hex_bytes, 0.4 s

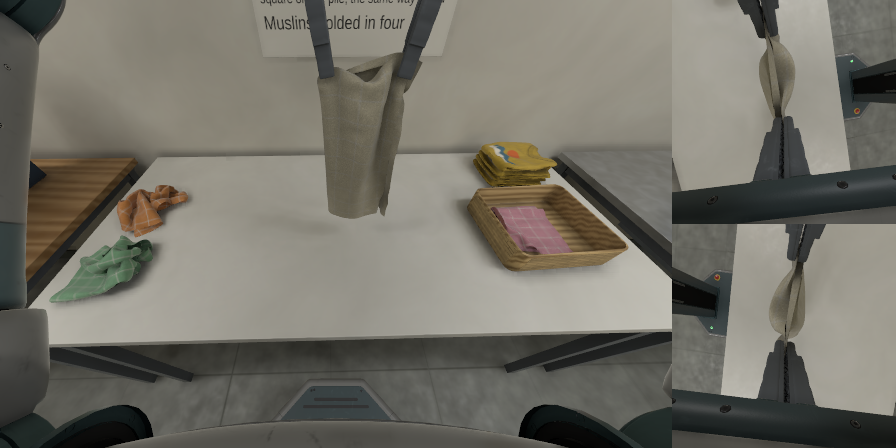R 115 119 442, -20 97 -10, -1 10 99, 2. L -16 117 441, 17 98 -10, -1 -10 -99, 2. Base. Head 0 49. Camera 575, 0 75 66, 100 0 0

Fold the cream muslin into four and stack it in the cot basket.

7AD81384F8076F87FFF6F8067FA7D08038777F8FFF800800800800800
